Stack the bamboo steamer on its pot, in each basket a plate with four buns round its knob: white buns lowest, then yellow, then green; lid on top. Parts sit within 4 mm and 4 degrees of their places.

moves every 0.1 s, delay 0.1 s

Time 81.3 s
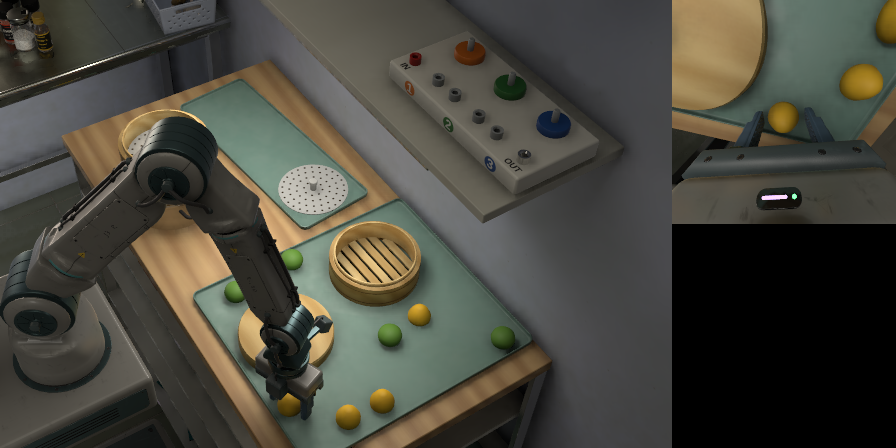C547 R490857469500600500582500443058e454718480

hold
hold
hold
hold
R499490502
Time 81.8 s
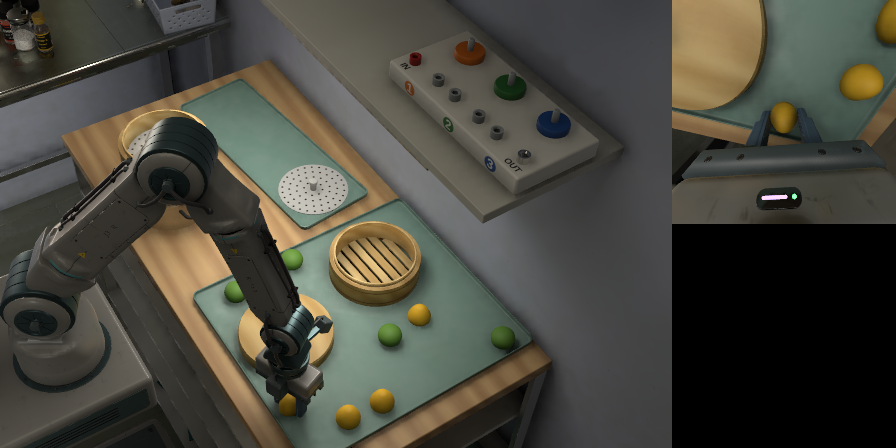C547 R490857469500600500582500443037e454718480

R497479505
R491470516500499500500
R484467528500498500500
R479469537500496500500
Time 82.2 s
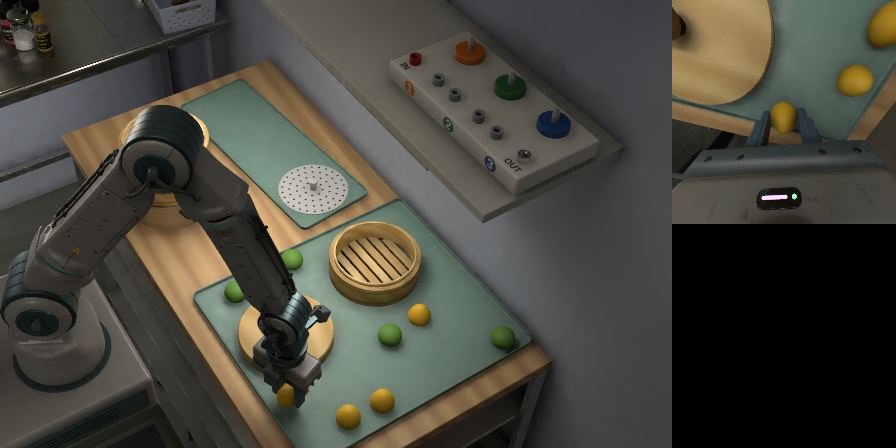C547 R489849472500600500583500444037e447713483

R475473542500495500500
R474477544500494501500
R474480545500494501500
R474481545500493500500
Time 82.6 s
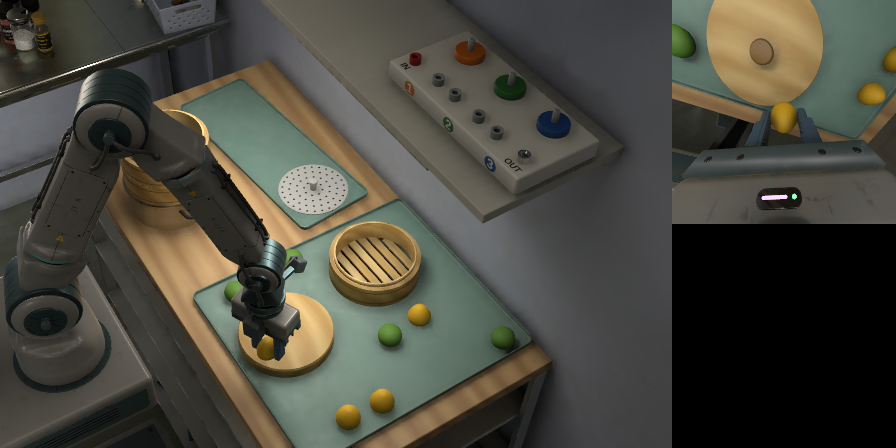C547 R479838488500600500586500449037e431705490

R474482545500493500500
R473483546500493500500
R474484546500494501500
R474483546501494501500
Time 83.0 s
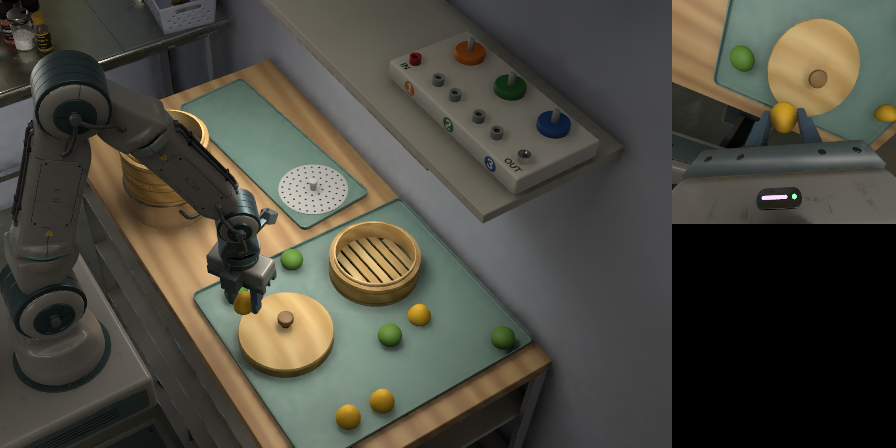C547 R468830507501600500591499458037e417700493

R474483546501494501500
R473483546500493500500
R473484546500493500500
R474483546501493500500
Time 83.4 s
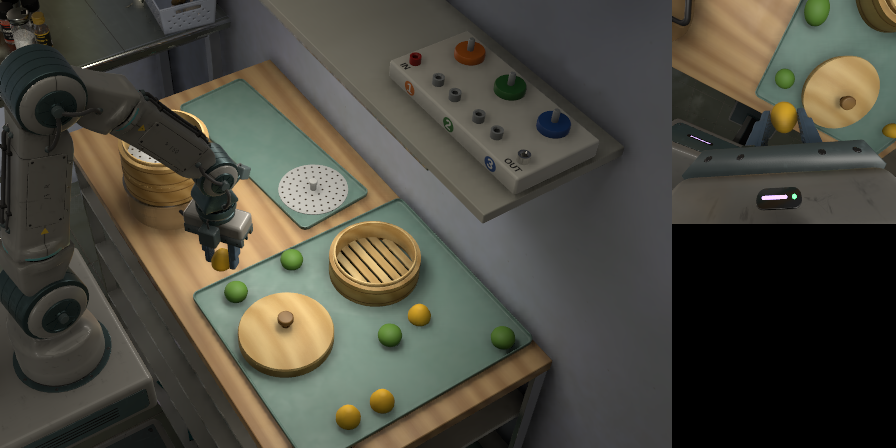C547 R456823526500600500594500466037e409698493

R474483546501494501500
R474483546500494501500
R474484546500493501500
R474484546500493500500
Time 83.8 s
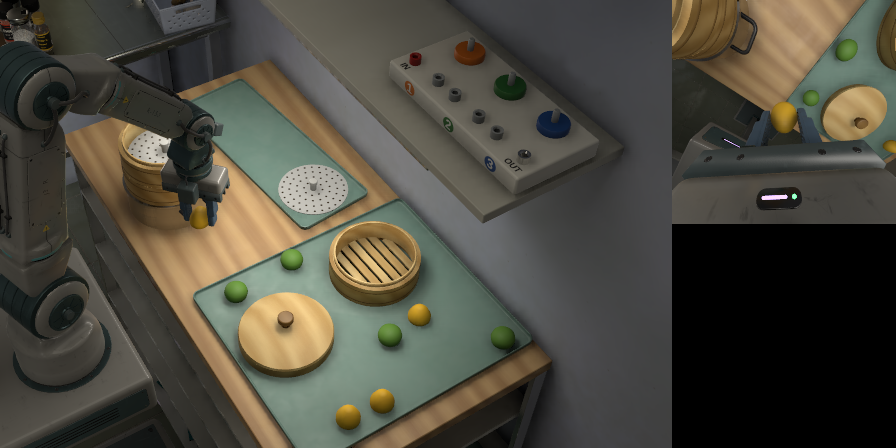C547 R445816545500600500597500475037e405698494

R473483546501494500500
R473484546501494500500
R474485546500493501500
R474489546500494501500
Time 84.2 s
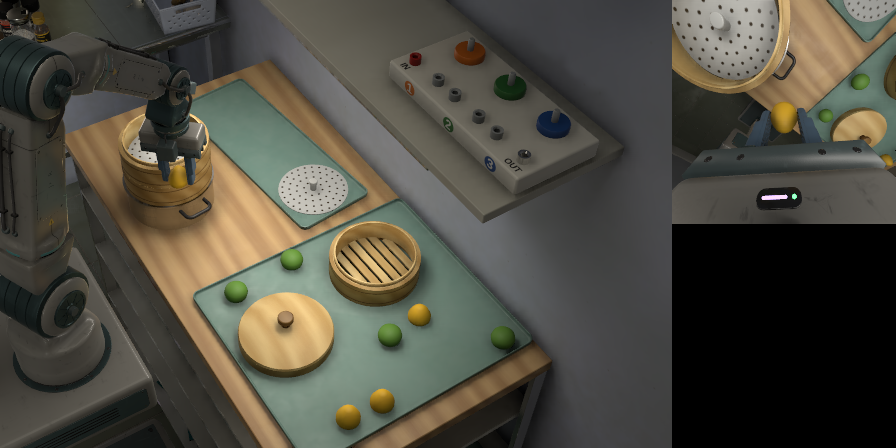C547 R434809565501600500599499484037e404699500

R475494545500495500500e499507526
R479503535501497500500
R486510523
R495509510
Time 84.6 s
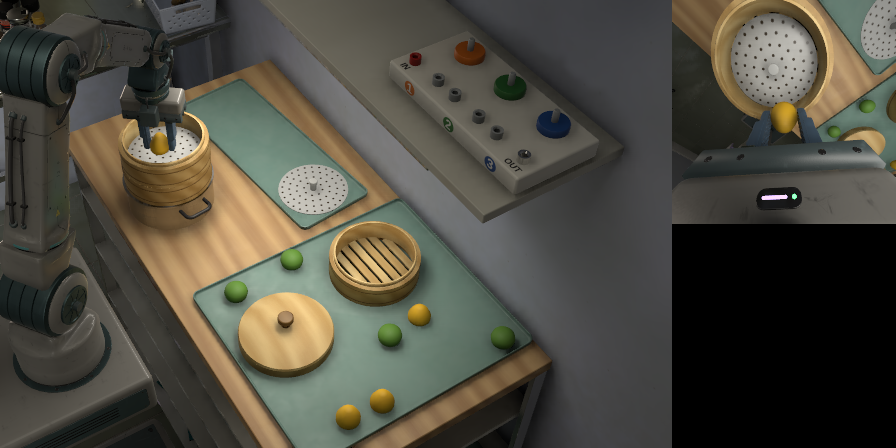C547 R424807582500600500600500492037e404702510

hold
R500500500
hold
R500502500
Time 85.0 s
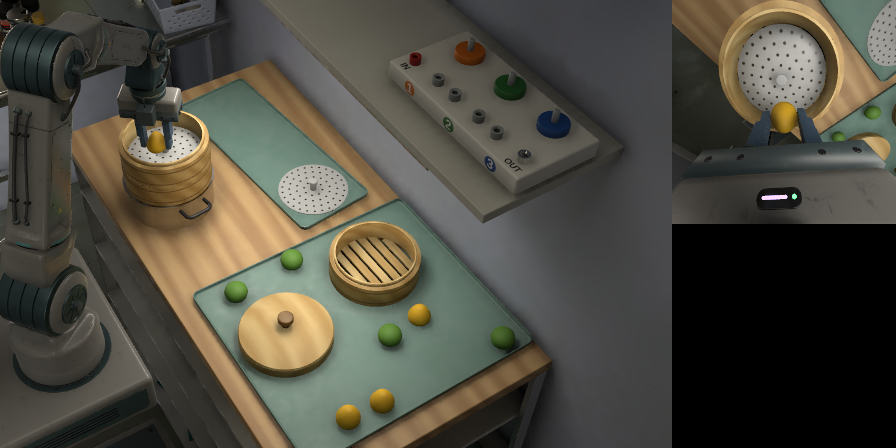C547 R422809585500600500600500492037e404703513

R500515499
R500528499
R500531500
R500525500
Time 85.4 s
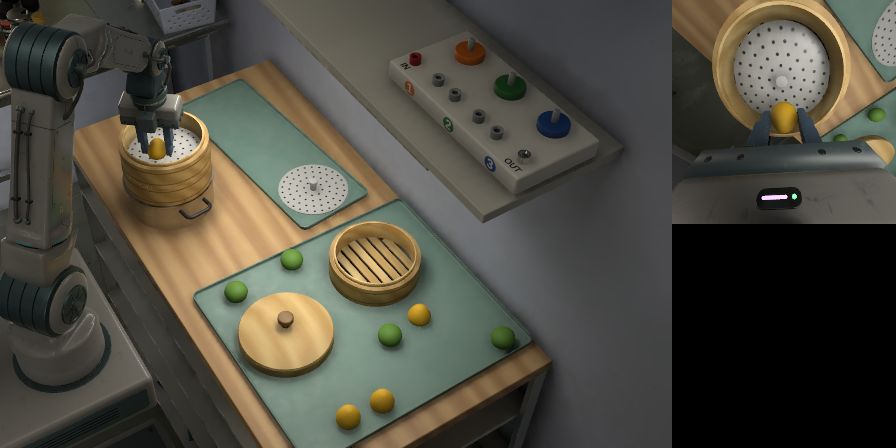C547 R422815585500600500600500492037e405704515

R500515499
R500506499500500500516
hold
hold
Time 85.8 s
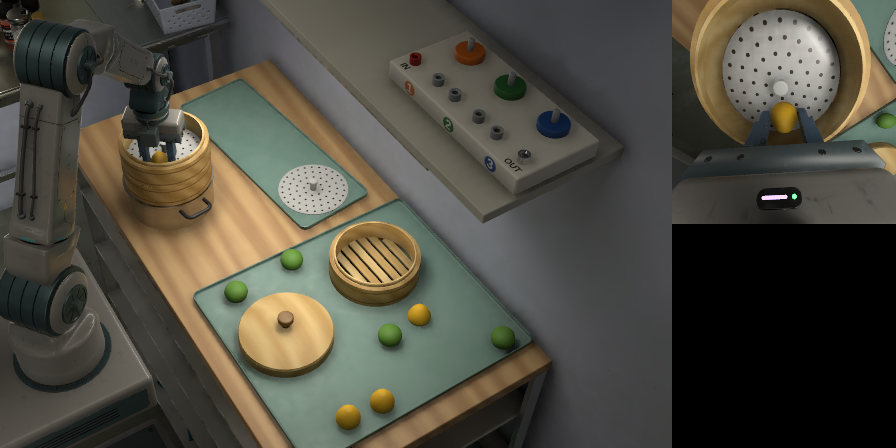C547 R422822585500600500600500492053e407706519

hold
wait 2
R500483499
R502466497
R509460488
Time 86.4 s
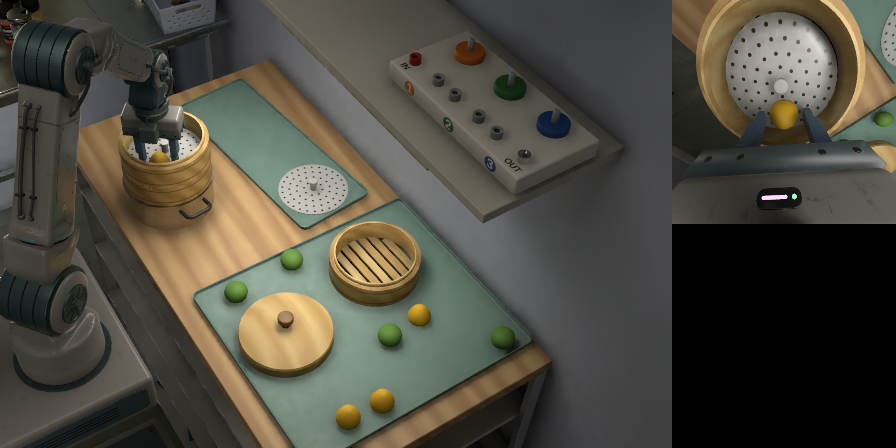C547 R422818585500600500600500492053e406705518

R518467476
R527481465
R532494457500500500505
R534505454
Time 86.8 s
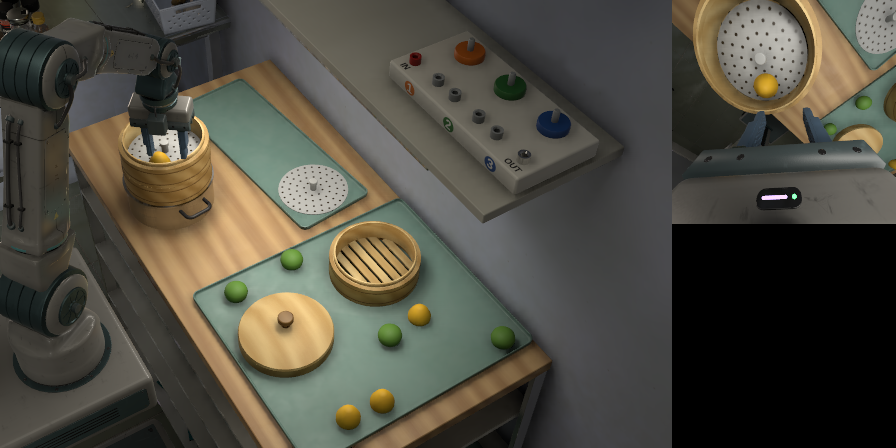C547 R430806574500600501600500492053e404701506

R535511454
R534514455
R534515455
R534515455
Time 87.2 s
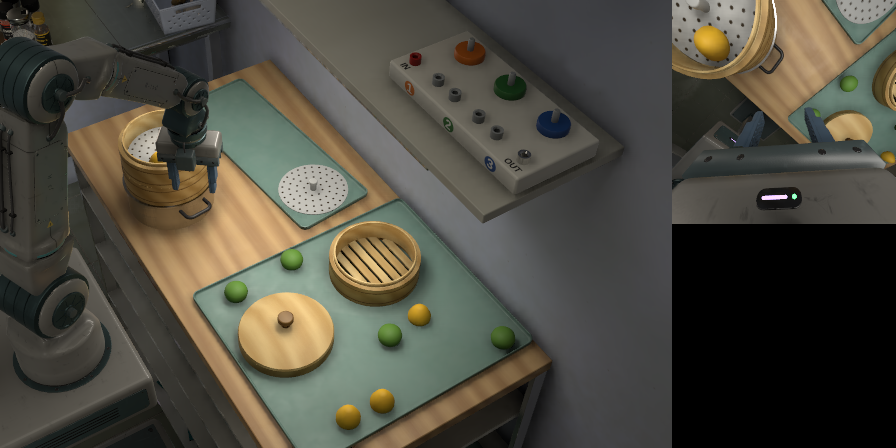C547 R445811555499600501600501492058e405699497

R534515455
R534515455
R534515455499500499500
R534515455
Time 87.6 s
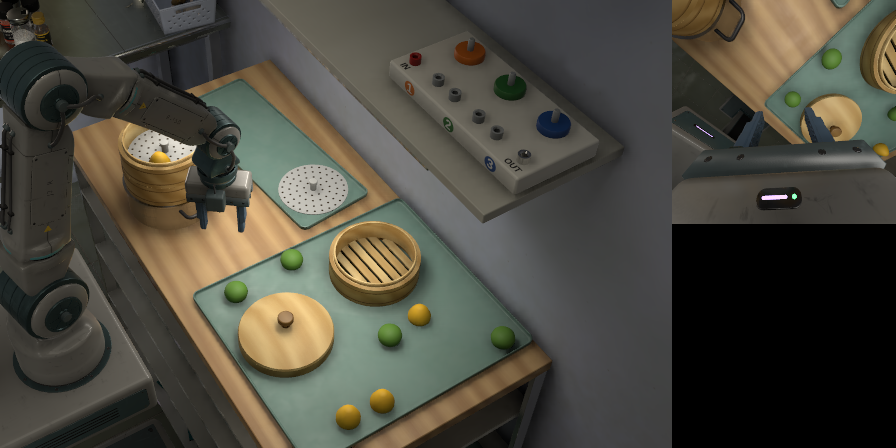C547 R459817536499600501600501492058e409699495

R534515455
R535515454
R535515454
R534515455
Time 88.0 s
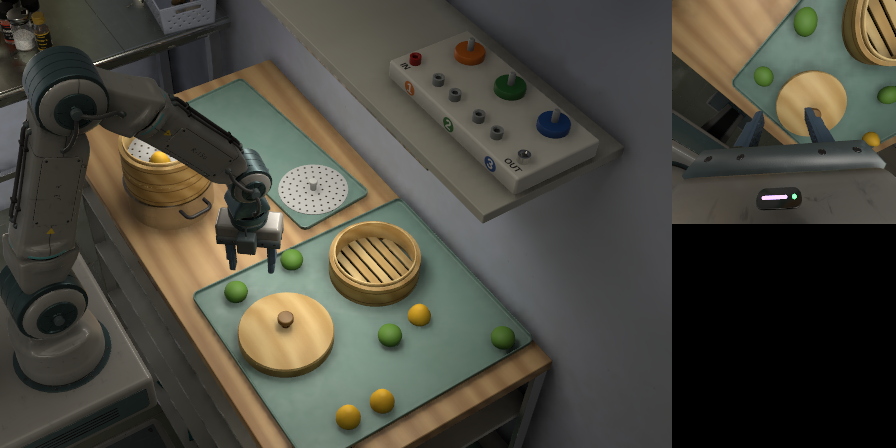C547 R474824517500600500600500492058e417700494

R534515455
R534515455
R534515455
R534515455
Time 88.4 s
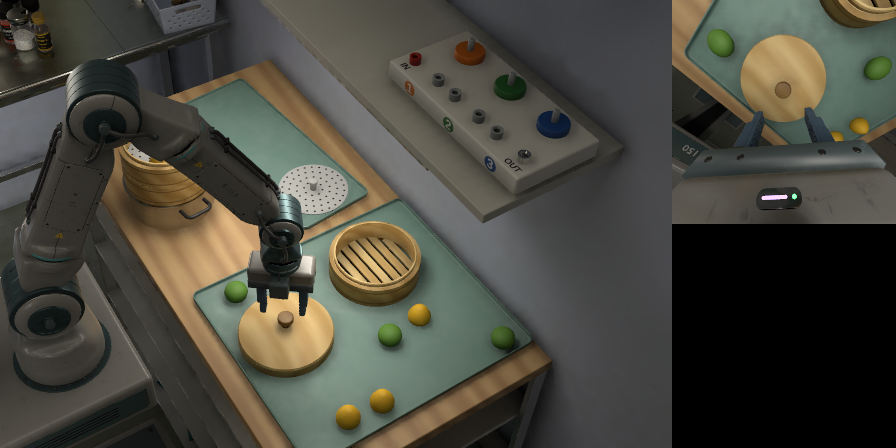C547 R488830499499600500600501492058e429704493

R534515455e532515489
R534515455500500499500e532517488
R534515455
R534516455
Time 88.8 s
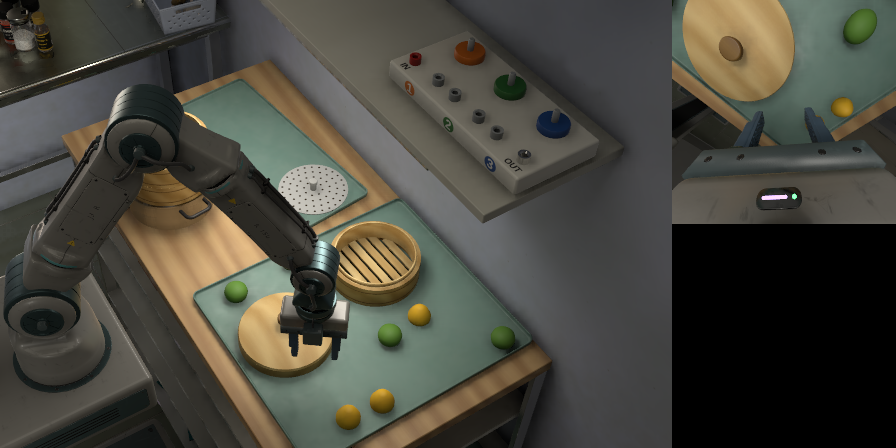C547 R502836480500600500600500492058e443711488

R532516456
R525519466
R517520477
R508514490
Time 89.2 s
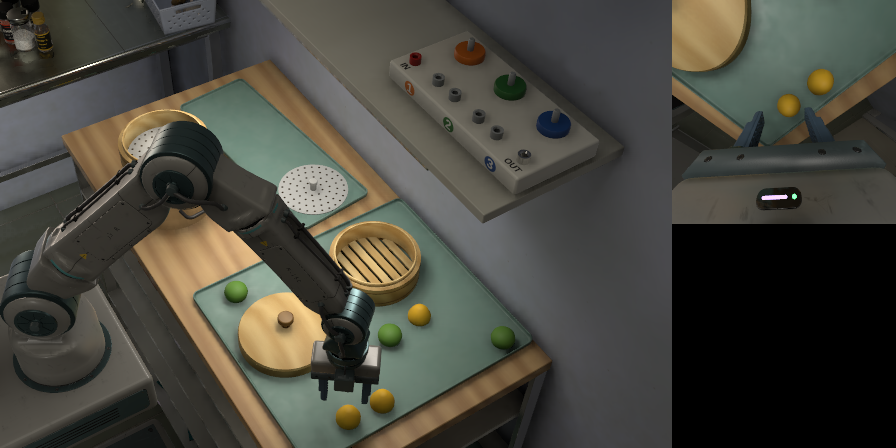C547 R514844464500600500600500492058e456720480

R503505497
hold
hold
R500500500
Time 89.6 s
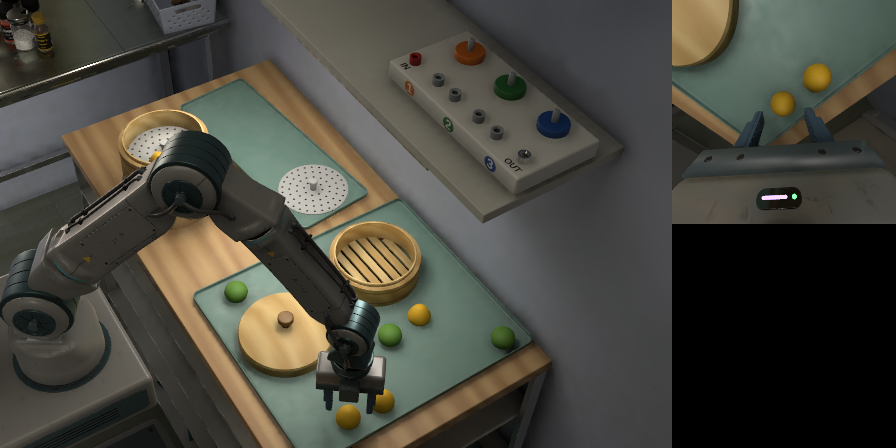C547 R516846462500600500600500492058e459722478

hold
R499506501
R499517502
R499524503
R500523502
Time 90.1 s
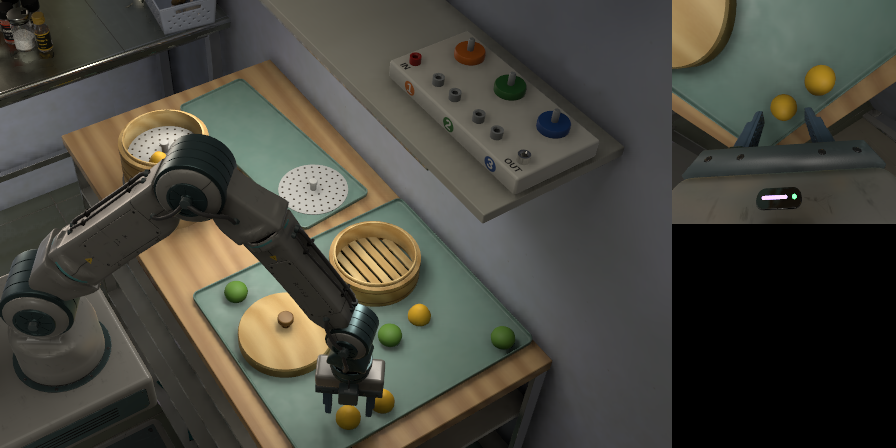C547 R516851463500600500600500492058e460724478

R500516500
R500508499
hold
hold
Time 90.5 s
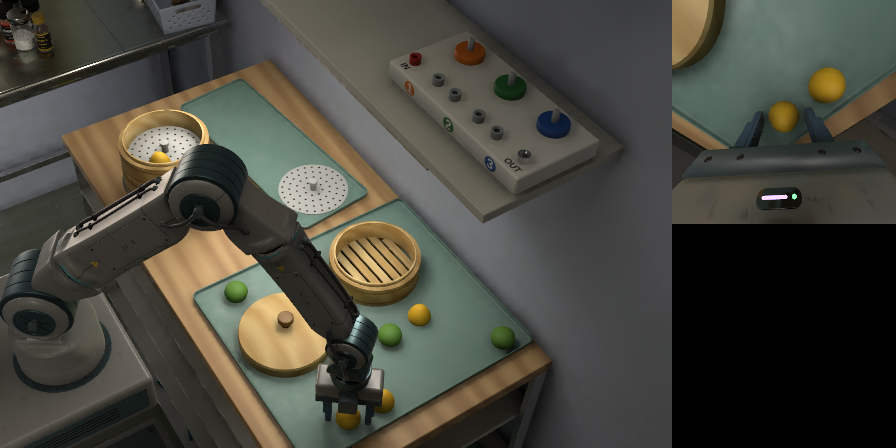C547 R516857463500600500600500492058e464728477

R500500500500500500478
hold
hold
hold
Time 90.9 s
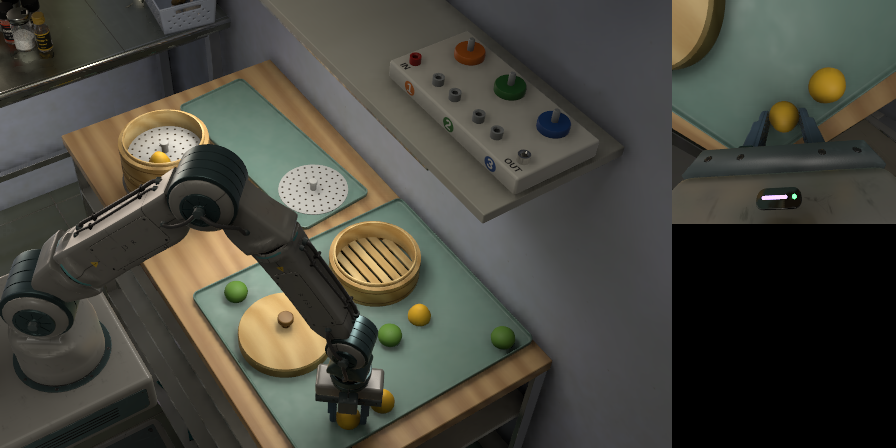C547 R516857463500600500600500492040e464728477

hold
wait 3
R499500501
hold
hold
